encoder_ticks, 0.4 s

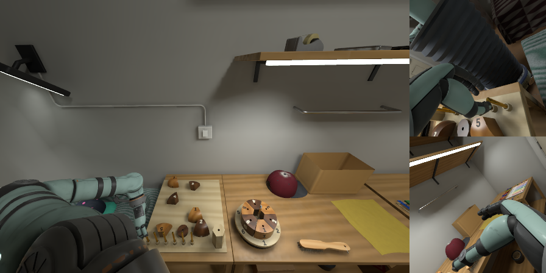R joints -33 25 9 127 120 -29 11, 318 -273 1076, 49 87 -2, 87 -49 6, 81, tips 13 -10 103, 18 89 104, 3 90 105. L joints -49 73 11 102 136 -89 -100, 85 481 919, 0 -1 -100, 24 97 0, 23, tips 12 -21 104, 18 -57 105, 3 -57 105. Torso joints 380. Base. Head 46 28. Camera 61 67 1539, 60 64 -48, 72 -69 -1
1674,2328,2151,3488,3411,1718,2173,81,13,-10,103,18,89,104,3,90,105,1488,2875,2178,3212,3601,1037,908,23,12,-21,104,18,-57,105,3,-57,105,380,0,0,2048,2575,2367

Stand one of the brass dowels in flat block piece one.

1675,2329,2151,3488,3411,1718,2173,81,13,-10,103,18,89,104,3,90,105,1513,2868,2151,3201,3585,1041,911,23,12,-22,104,18,-57,105,3,-57,105,380,0,0,2048,2575,2366
